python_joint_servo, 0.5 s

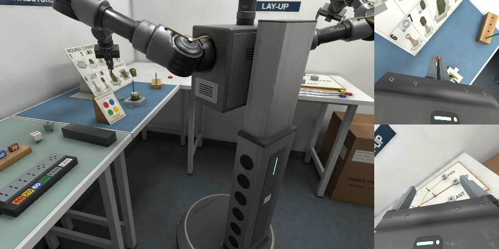R joints 76 141 -41 107 -71 -9 -40, 106 -812 1260, 45 -76 -47, -89 -35 -29, 110. L joints 123 41 -124 97 -50 8 -57, 647 294 1036, 44 -21 -87, -43 -90 0, 5. Torso joints 683. Base. Camera -505 700 1292, 70 -56 -45, -62 -79 1
right.servo_j([1.322, 2.456, -0.707, 1.876, -1.247, -0.149, -0.702])
right.gripper.move(0.110)
left.servo_j([2.151, 0.721, -2.162, 1.693, -0.874, 0.144, -0.993])
left.gripper.move(0.005)
torso.move(0.683)
base.move(0.000, 0.000, 0.000)

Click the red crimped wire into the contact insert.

right.servo_j([1.320, 2.455, -0.706, 1.875, -1.247, -0.149, -0.701])
left.servo_j([2.222, 0.796, -2.147, 2.222, -0.951, -0.110, -0.586])
left.gripper.move(0.000)
